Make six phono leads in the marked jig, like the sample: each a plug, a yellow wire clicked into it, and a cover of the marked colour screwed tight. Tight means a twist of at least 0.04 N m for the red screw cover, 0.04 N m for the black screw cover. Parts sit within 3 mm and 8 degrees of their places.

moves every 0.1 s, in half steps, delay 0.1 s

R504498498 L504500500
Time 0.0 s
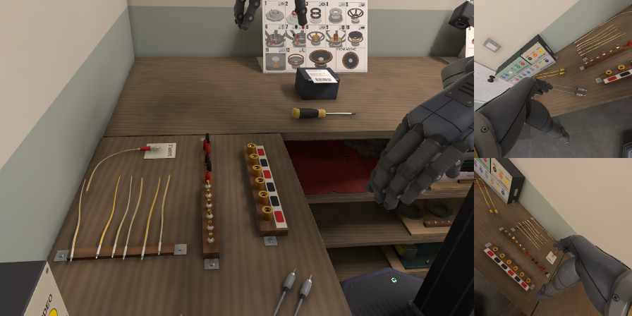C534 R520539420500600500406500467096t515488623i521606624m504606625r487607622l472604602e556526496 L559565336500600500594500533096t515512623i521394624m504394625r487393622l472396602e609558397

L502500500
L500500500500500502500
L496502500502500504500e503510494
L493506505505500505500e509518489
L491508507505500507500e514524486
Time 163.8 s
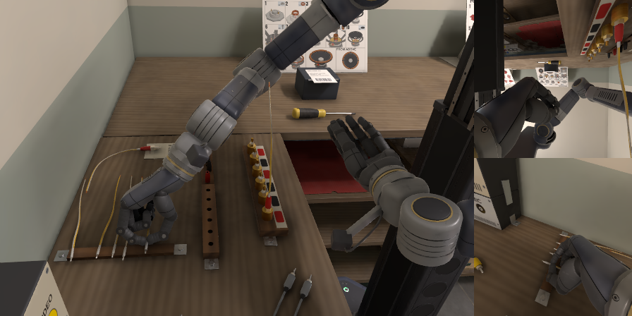C534 R466617354500591458401493484000t518537606i519551608m507544565r490541558l479541553e516577454 L547575384454454576461434436000t515459623i522449626m504450625r488449622l473447609e637569316

R509446509511450543500m500500502r500501502e484474546
R514444516512448547500e485468556
R519442526514448551500
R522442533517448554500
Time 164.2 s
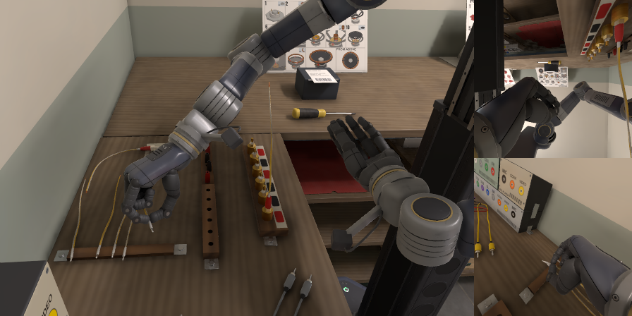C534 R468605356484592464421466448000t518537606i519551608m507544567r490542560l478540554e513571464 L547575384454454576461434436000t515459623i522449626m504450625r488449622l473447609e637569316

R529446541517448556500
R536450546519450558500t500503499i501497498
R542456549521452558500r500500499
R549462552521452558500t500504499i501496498m500500499r500500498l500500499
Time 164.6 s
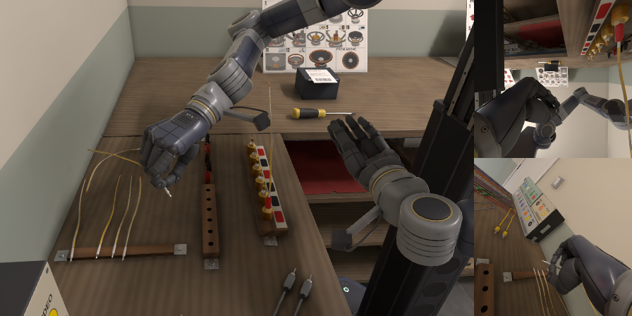C534 R473593365458584465467450420000t518537606i519551608m507544567r490542560l478540554e512561480 L547575384454454576461434436000t515459623i522449626m504450625r488449622l473447609e637569316

R557472553521452558500t500504498m500501498l500501498
R563480553521454556500m500500497r500501498
R567488548521456554500t500505498i500495497m500501498r500501498
R568496546518458550500m500501498
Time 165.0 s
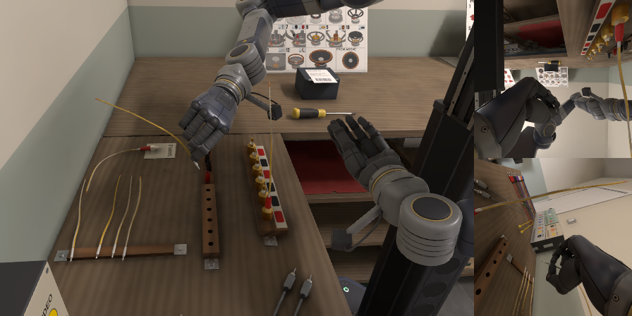C534 R485587377438567459518461410000t518537606i520551608m507544564r490542557l478541552e517549496 L547575384454454576461434436000t515459623i522449626m504450625r488449622l473447609e637569316

R570506542516460544500
R569512536513462541500
R566520528509464537500
R563526520506466533500
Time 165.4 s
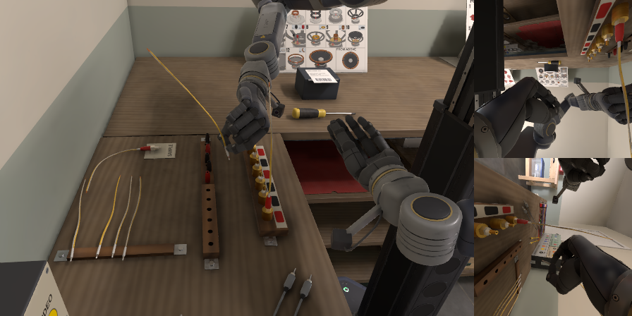C534 R500588385432549445555484418000t518537606i519551608m507545563r490543557l478541552e527545507 L547575384454454576461434436000t515459623i522449626m504450625r488449622l473447609e637569316

R558534511504470530500
R551538502501472526500
R540538497497476523500t500504498l500500499
R533536494494482519500i501496497l501500500e550554494
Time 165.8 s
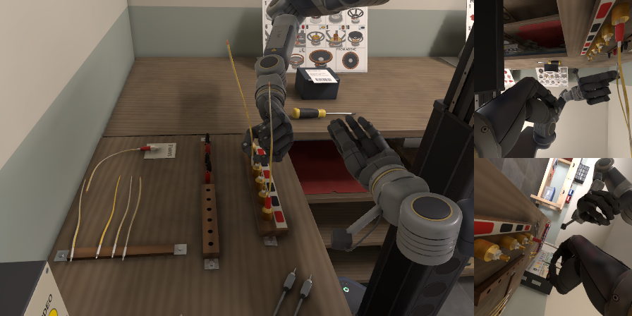C534 R513595387437535431574499432000t518537606i519551608m507545563r490543557l478541552e538552511 L547575384454454576461434436000t515459623i522449626m504450625r488449622l473447609e637569316

R527532493497488508500i501496498m500499501e529538490
R523526491502492498500t500502498i500497498m500499503r500499502l501499502e501516492
R513516494t500502499
Rm500499503r500499503l500499502
